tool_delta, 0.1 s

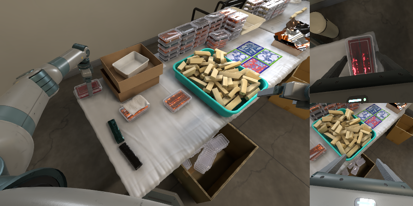R 489 451 366, 17 81 56, 96 0 -28, 119. L -436 703 651, -18 98 -11, -51 0 86, 116. Base. Head 13 53. Camera 732, 0 80 60, 100 0 0

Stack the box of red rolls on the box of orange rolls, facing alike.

R500500499500500500500 L499500505500500500500 B500500500
